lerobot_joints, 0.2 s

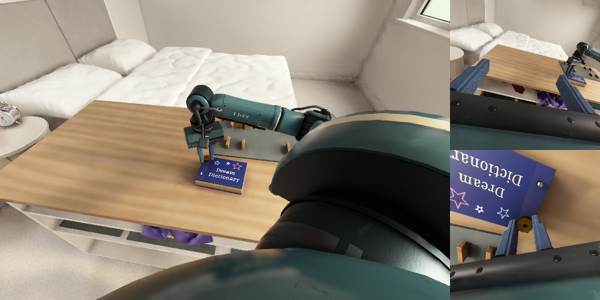R joints 42 56 -43 104 -112 100 -118, 435 -318 56, -1 0 -100, 44 90 0, 24. L joints 1 38 47 115 -67 82 -40, 389 371 311, 65 -76 -7, -76 -65 -1, 110. Torso joints 330. Base. Head -45 44. Camera 87 -58 502, 51 -51 -69, -71 -71 0
{"right_j1.pos": 42.5, "right_j2.pos": 55.9, "right_j3.pos": -43.1, "right_j4.pos": 104.4, "right_j5.pos": -112.2, "right_j6.pos": 100.5, "right_j7.pos": -118.2, "right_grip.pos": 22, "left_j1.pos": 1.0, "left_j2.pos": 38.2, "left_j3.pos": 47.3, "left_j4.pos": 114.6, "left_j5.pos": -67.3, "left_j6.pos": 82.2, "left_j7.pos": -40.2, "left_grip.pos": 100, "t1.pos": 329.7, "forward.pos": 0.0, "left.pos": 0.0, "turn_left.pos": 0.0, "pan.pos": -45.0, "tilt.pos": 43.9}

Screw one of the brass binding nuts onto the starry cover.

{"right_j1.pos": 40.7, "right_j2.pos": 54.6, "right_j3.pos": -40.7, "right_j4.pos": 104.2, "right_j5.pos": -113.6, "right_j6.pos": 101.9, "right_j7.pos": -90.1, "right_grip.pos": 0, "left_j1.pos": 1.0, "left_j2.pos": 38.2, "left_j3.pos": 47.3, "left_j4.pos": 114.6, "left_j5.pos": -67.3, "left_j6.pos": 82.1, "left_j7.pos": -40.2, "left_grip.pos": 100, "t1.pos": 329.6, "forward.pos": 0.1, "left.pos": 0.0, "turn_left.pos": 0.0, "pan.pos": -44.9, "tilt.pos": 44.0}
